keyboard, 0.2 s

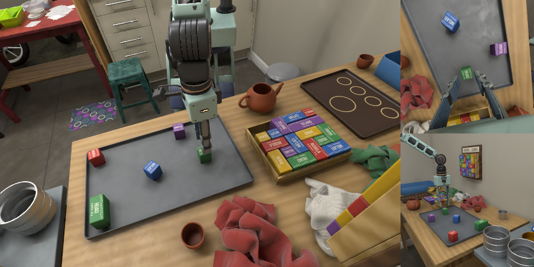R -30 461 376, 0 100 0, -29 0 96, 44. Camera 1352, -6 75 65, 100 8 0

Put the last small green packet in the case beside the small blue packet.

> f4
